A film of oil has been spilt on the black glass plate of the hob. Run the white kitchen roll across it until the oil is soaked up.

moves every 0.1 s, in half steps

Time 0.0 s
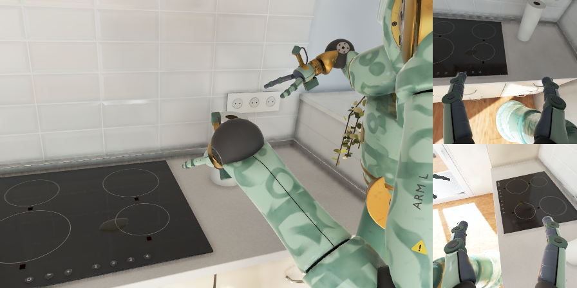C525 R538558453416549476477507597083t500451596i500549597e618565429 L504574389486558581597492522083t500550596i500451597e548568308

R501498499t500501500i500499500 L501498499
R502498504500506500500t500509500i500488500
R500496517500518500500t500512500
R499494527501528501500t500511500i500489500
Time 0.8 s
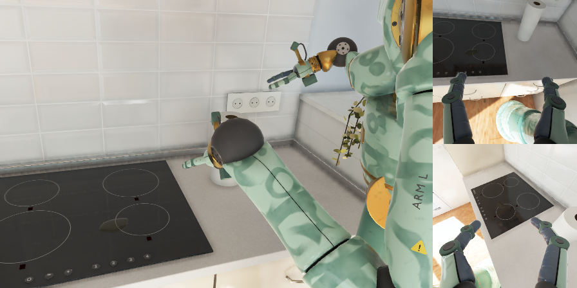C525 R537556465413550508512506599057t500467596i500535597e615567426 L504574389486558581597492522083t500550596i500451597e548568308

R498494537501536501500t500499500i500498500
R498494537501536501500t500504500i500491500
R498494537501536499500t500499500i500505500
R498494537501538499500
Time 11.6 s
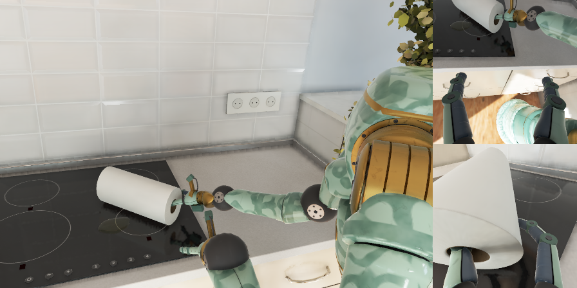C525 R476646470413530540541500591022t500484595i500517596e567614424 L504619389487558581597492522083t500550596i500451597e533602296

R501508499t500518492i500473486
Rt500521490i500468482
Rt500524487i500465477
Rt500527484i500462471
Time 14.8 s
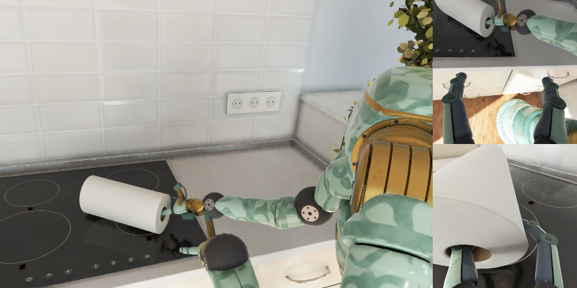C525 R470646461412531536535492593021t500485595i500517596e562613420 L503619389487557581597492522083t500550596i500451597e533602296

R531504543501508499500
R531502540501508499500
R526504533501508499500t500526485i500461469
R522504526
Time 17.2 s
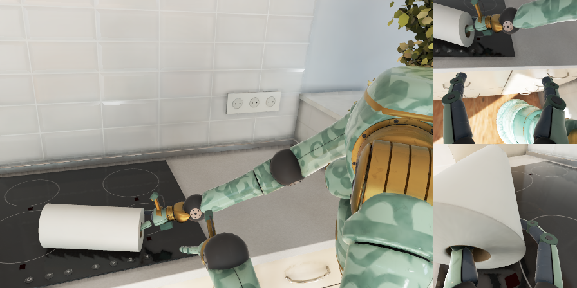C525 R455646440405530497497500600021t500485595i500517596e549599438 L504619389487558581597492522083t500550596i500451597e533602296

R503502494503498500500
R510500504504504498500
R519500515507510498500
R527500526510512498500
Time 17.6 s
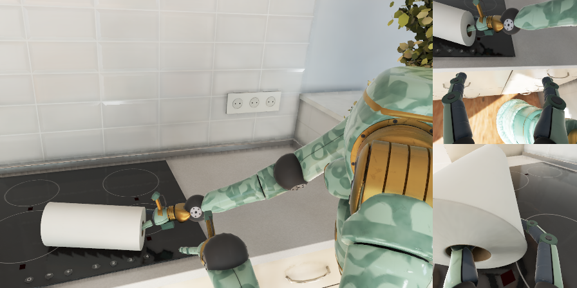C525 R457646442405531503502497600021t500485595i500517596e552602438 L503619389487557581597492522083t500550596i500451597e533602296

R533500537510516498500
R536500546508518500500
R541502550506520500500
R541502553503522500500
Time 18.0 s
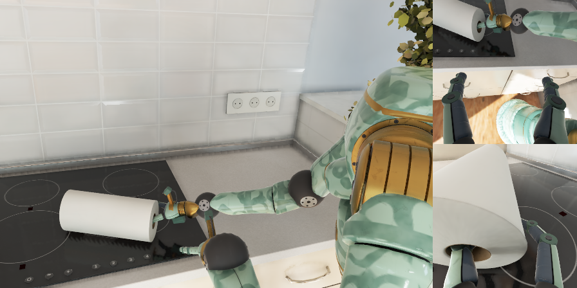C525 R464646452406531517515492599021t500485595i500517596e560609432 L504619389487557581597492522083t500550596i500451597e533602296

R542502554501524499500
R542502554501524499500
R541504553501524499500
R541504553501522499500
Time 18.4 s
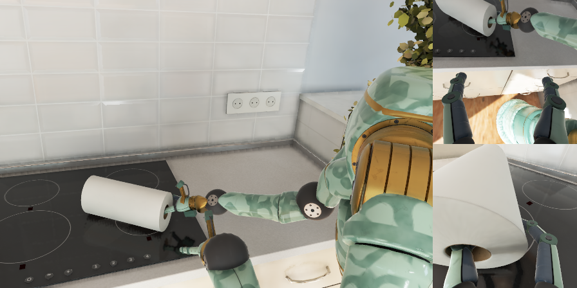C525 R471646463411531533532492594021t500485595i500517596e564613425 L504619389487557581597492522083t500550596i500451597e533602296

R538504547501520499500
R531502540501518499500
R519504524
Rt500526486i500462468
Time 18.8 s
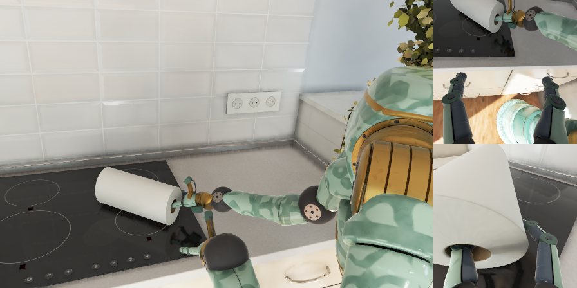C525 R476647470414531541541493591021t500485595i500517596e565614422 L503619389487557581597492522083t500550596i500451597e533602296

hold
hold
R506476500
R504446498500500500500e496504463
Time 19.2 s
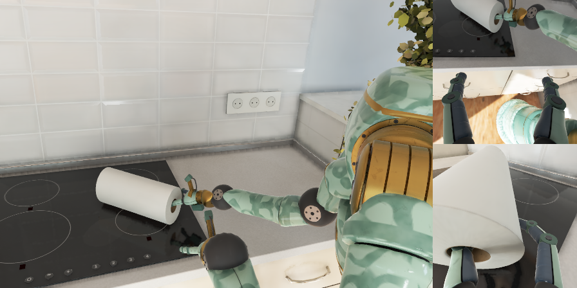C525 R476643470414531541541492591021t500484595i500516595e565614420 L503619389487558581597492522083t500550596i500451597e533602296

R506416503
R510400507t500521490i500468479
R513394510t500523489
R513396512t500526486i500465475e484492490
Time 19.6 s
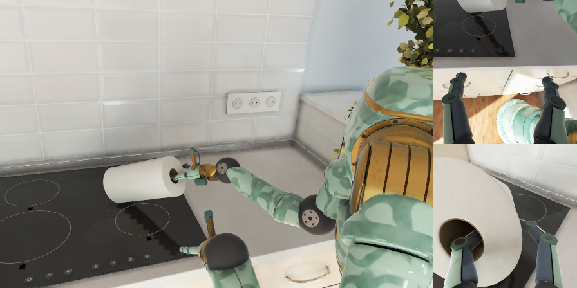C525 R478623471414531541541493591021t500484596i500516595e563614412 L503619389487557581597492522083t500550596i500451597e533602296

R520398519497504497500t500528483i500463470e485492507
R530404529494508492500e479490513
R545428543490514485500i500463471
R558454552485518481500
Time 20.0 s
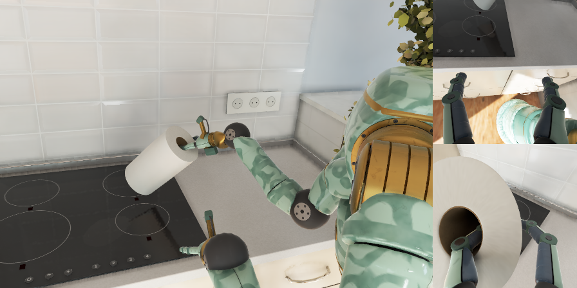C525 R485606478421541545547494588021t500484596i500516595e559611414 L503619389487558581597492522083t500550596i500451597e533602296

R564476558484522479500
R565488559483522478500
R565492559480522478500
R564492558480522478500
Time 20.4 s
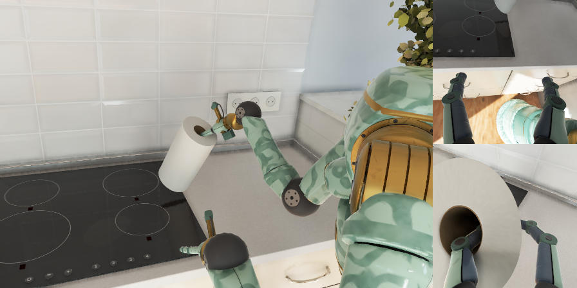C525 R499603491437560550560497580021t500484596i500516595e555609422 L504619389487558581597492522083t500550596i500451597e533602296

R564494558480522481500
R565494559478520482500
R566494561477520481500
R565492559477522481500
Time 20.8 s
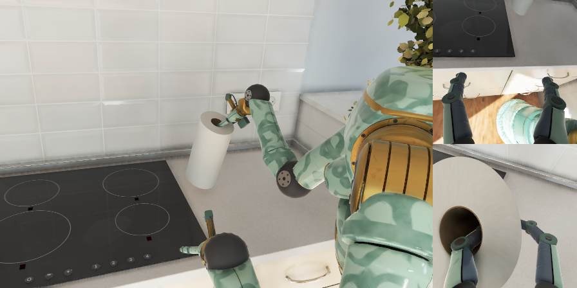C525 R513603504455576547572499570021t500484596i500516595e553604433 L504619389487558581597492522083t500550596i500451597e533602296

R565492559476522482500
R565494559474520484500
R564494561474520484500
R562496559476520485500
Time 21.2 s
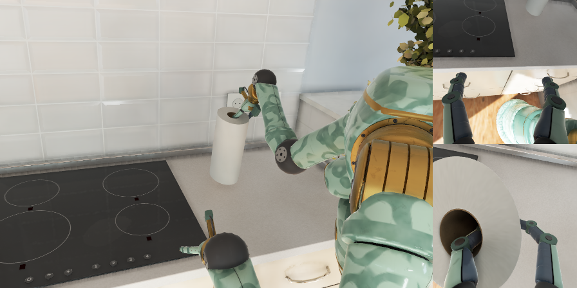C525 R527603518472589537582502558021t500484596i500516595e554597447 L504619389487558581597492522083t500550596i500451597e533602296

R549506553480516489500
R531520546487512493500
R508528535493506496500
R492528526497502500500
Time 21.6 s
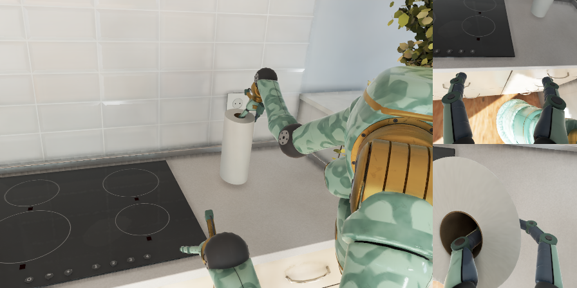C525 R531608527479593530586502552021t500484596i500516595e556590457 L504619389487558581597492522083t500550596i500451597e533602296

R486522523
R485514524
R488510521
R490506516
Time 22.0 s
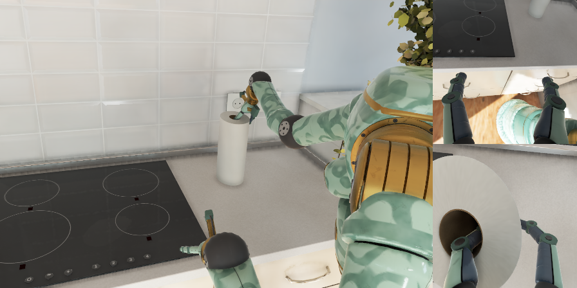C525 R528611532479593530586503551021t500484596i500516595e556586460 L504619389486558581597492522083t500550596i500451597e533602296

hold
R497502500
hold
hold
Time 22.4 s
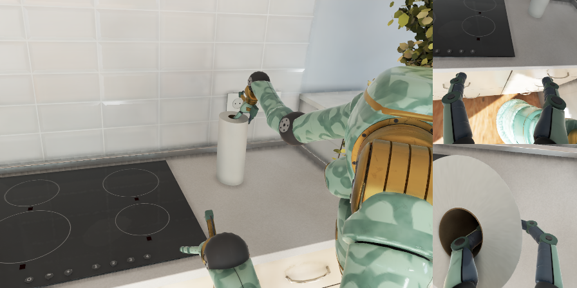C525 R528611533479593530586503551021t500484596i500516595e556584461 L504619389487558581597492522083t500550596i500451597e533602296

R501498499
hold
hold
hold
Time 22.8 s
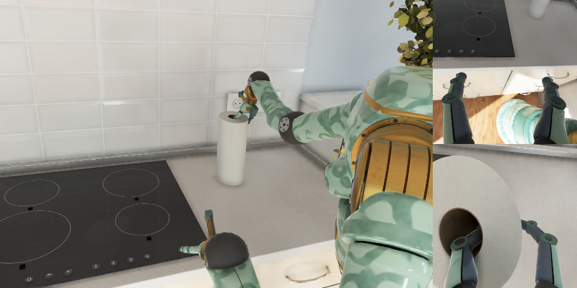C525 R528611533479593530586503551021t500484596i500516595e556584462 L504619389486558581597492522083t500550596i500451597e533602296

R503496497
hold
hold
hold
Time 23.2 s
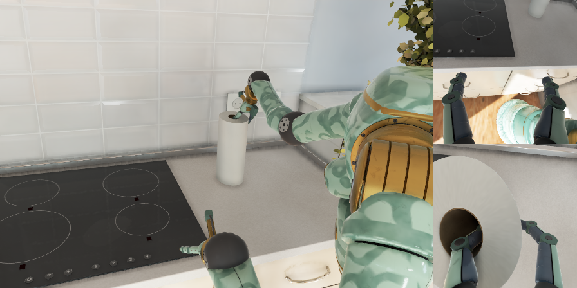C525 R528611533479593530586503552021t500484596i500516595e556584462 L504619389487558581597492522083t500550596i500451597e533602296

Rt500527484i500464474
R501498499t500514494i500479491
Rt500499500i500500501
Rt500498500i500502500
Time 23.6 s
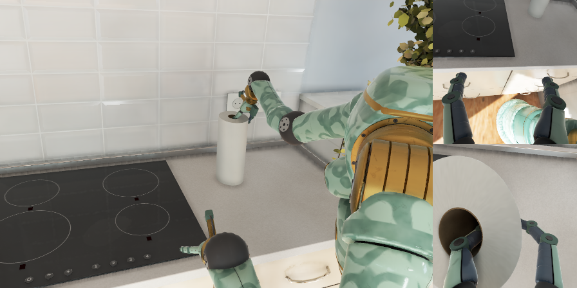C525 R528611534479593530586503551024t500482596i500517596e556584462 L504619389487558581597492522083t500550596i500451597e533602296

Rt500496500i500504500
Rt500489500i500511500
Rt500486500i500514500
Rt500490500i500514500
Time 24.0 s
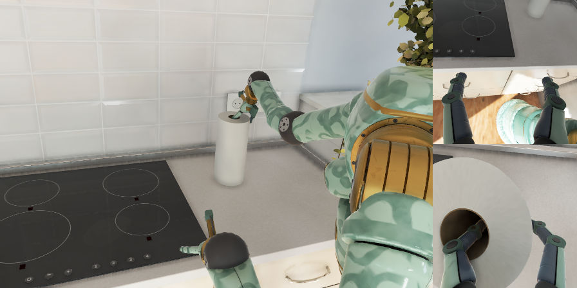C525 R528611534479593530586503551047t500471596i500529596e556584462 L504619389487558581597492522083t500550596i500451597e533602296

Rt500495500
Ri500501500
Ri500498501
R501488496i500497501
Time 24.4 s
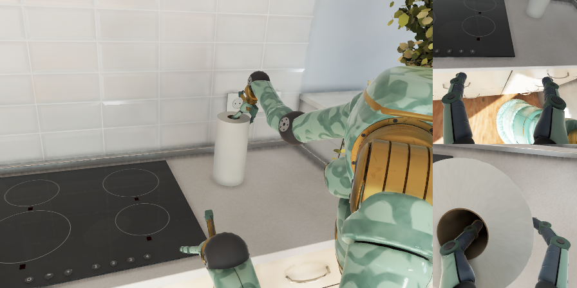C525 R528611534479593530586503551053t500469596i500532596e556584462 L504619389487558581597492522083t500550596i500451597e533602296

R503474494504500501500
R501456493506500503500
R500444494506500503500
R492440479507500504500
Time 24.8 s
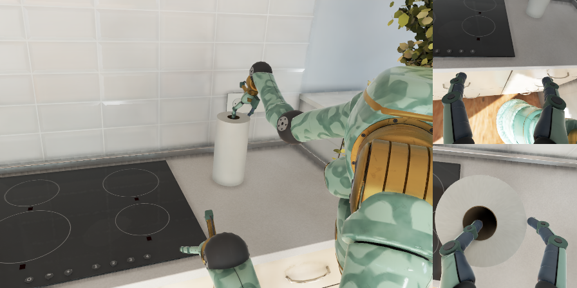C525 R527601533477591534586502551052t500469596i500531597e555583461 L504619389487558581597492522083t500550596i500451597e533602296

R482446452510500507500
R473456430511500508500
R467466419510500507500
R470476424509500505500
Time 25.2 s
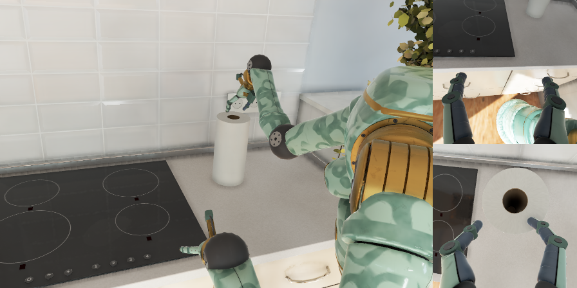C525 R521593518473587541586503552052t500469596i500531597e549589452 L504619389487558581597492522083t500550596i500451597e533602296

R476484438509500505500
R486490459
hold
hold
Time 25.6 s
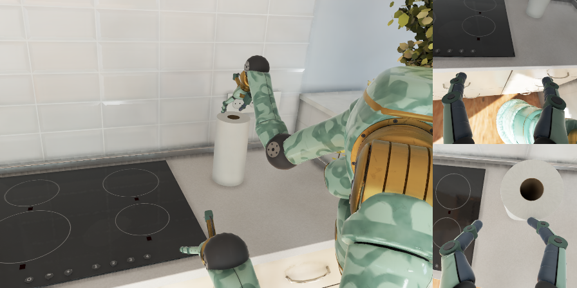C525 R518591511471585543585503552052t500469596i500531597e547593445 L504619389487558581597492522083t500550596i500451597e533602296

R503498500
hold
R501498499
hold
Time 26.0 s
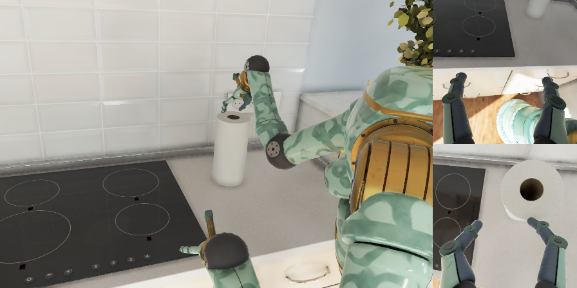C525 R518591511471585543585503552052t500469596i500531597e547593445 L504619389487558581597492522083t500550596i500451597e533602296

hold
hold
hold
hold
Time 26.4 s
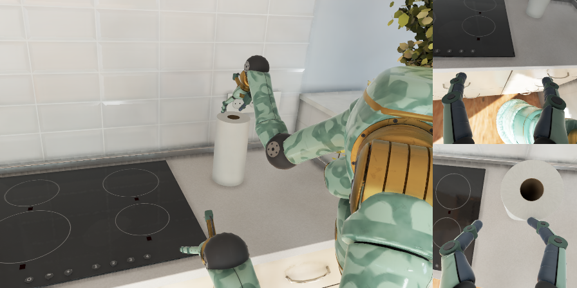C525 R518591511471585543585503552052t500469596i500531597e547593445 L504619389487558581597492522083t500550596i500451597e533602296

hold
hold
hold
hold
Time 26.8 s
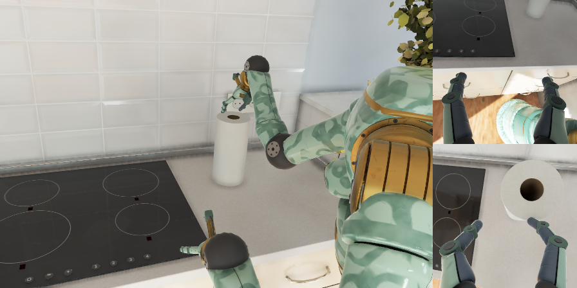C525 R518591511471585543585503552052t500469596i500531597e547593445 L504619389487558581597492522083t500550596i500451597e533602296

hold
hold
hold
hold
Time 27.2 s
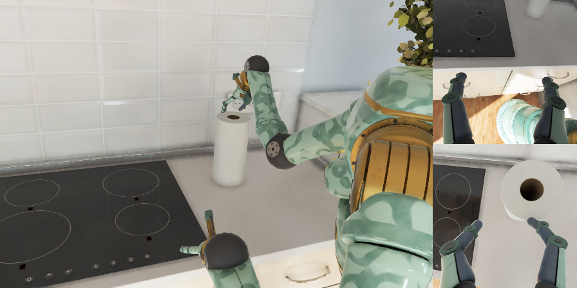C525 R518591511471585543585503552052t500469596i500531597e547593445 L504619389487558581597492522083t500550596i500451597e533602296

done
